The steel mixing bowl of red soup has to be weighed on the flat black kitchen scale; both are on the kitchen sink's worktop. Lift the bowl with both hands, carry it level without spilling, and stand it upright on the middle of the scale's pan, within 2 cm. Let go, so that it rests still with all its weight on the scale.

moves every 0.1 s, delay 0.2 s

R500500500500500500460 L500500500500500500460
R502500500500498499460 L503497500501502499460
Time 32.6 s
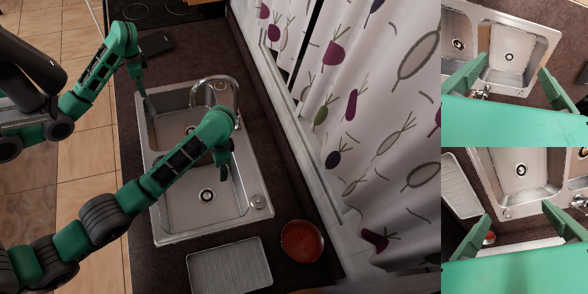C561 R497717356500600500476500597104e425677300 L418723450500600500476500597104e358696387

R504501499499495498460 L508491500502505498460
R510502498498489496500 L518480500504510495500
R516503497498483494460 L528468500506516492500
R521503496497478492460 L536459498509521490460
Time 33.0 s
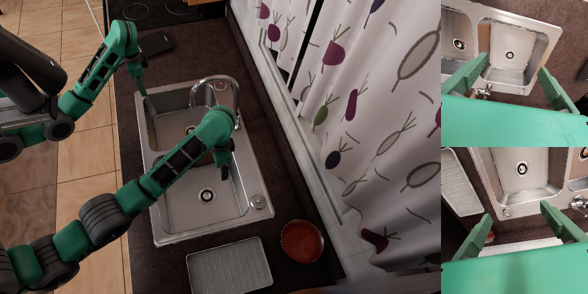C561 R499718356503600499469502595089e425677300 L422720450504600503483498599098e359696387

R523503494496475491462 L541453495511524489460
R525503494494473491500 L542451491513526489461
R525503495494473491500 L542450488513526490500
R525503496493473491500 L542451483514527490500
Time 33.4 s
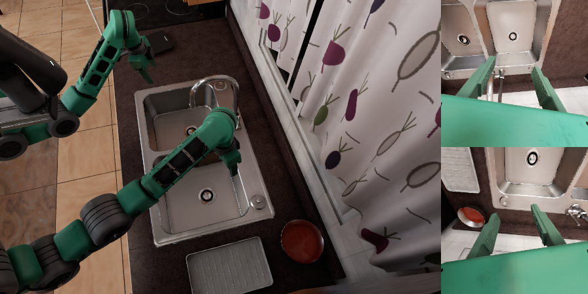C561 R508719353515599496440512579053e425678300 L437702448520597513514484598063e364694390

R524502495493473491500 L542451480515527491500
R524502495493473491500e500500497 L542456476516527492500
R524501496492474492500 L544459473516527492500
R523501497491474492500 L547469470517526494500
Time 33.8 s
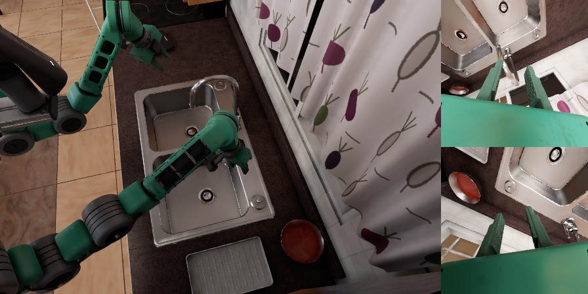C561 R518720351528596495418527550042e426679300 L454682440539590521545461581042e372692392

R523501497491474492500 L550478469518526496500
R523502496491474492500 L553494470518525499500
R523501497490474493500 L554508473517522501500
R522501498490474493500 L553522477516519504500
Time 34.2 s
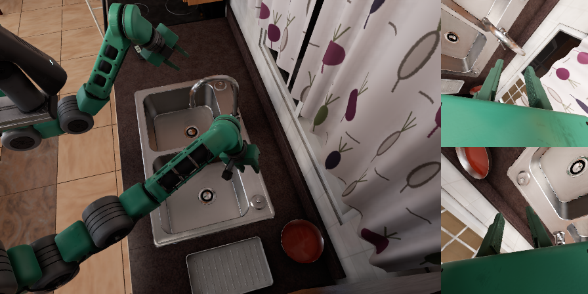C561 R527720350540591495409540513042e426680299 L474673428552581525566443548042e380691390

R522500498489474492500 L551530480515518505500
R521502498489474492500 L548536482515518506500
R520501499489474493500 L546539482514518506500
R520501499489475493500 L545541482514518505500
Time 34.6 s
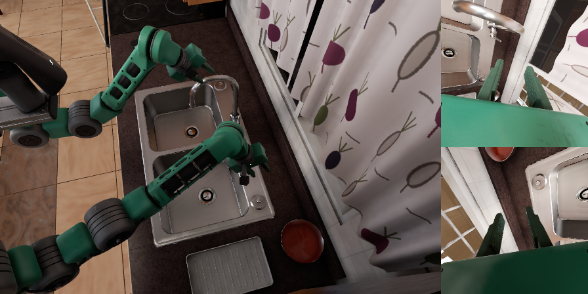C561 R536721349550586498416548474042e427681298 L494683419554579529579440516042e388693386

R520501499488475492500e501502497 L545542482514519505500e517513494
R519502499488475492500e500500495 L544543480514521505500
R519501500488475492500e501502494 L543541479514522505500e509505497
R519500500488475491500e501501497 L544540477515524504500e514502494
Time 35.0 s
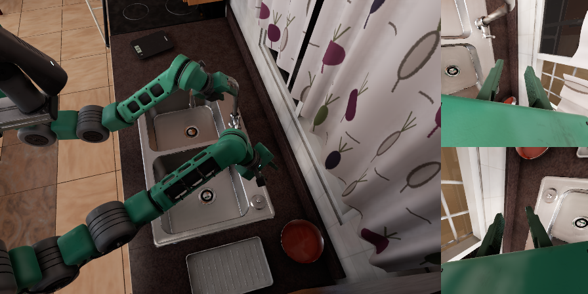C561 R544722349558581503437548439042e428682296 L512699411556578529583447482042e395697384

R517503500488475491500e501505494 L545539474515526503500e509502496
R516503500488475491500 L545535472515527502500
R516501501488475491500 L545531469516529501500
R515501501488477490500 L542525469515528499500
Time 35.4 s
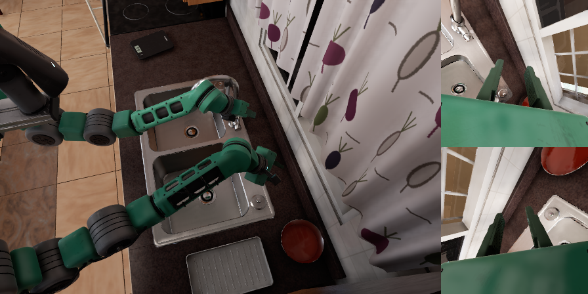C561 R551722349565575512468541414042e429683294 L530714400562575524572458444042e401696381

R513501501489478490500 L538519470514527498500
R509501501492483492500 L530512476511522497500
R507500500495488494500 L521507484508515497500
R503499501497494497500 L510504492504508498500
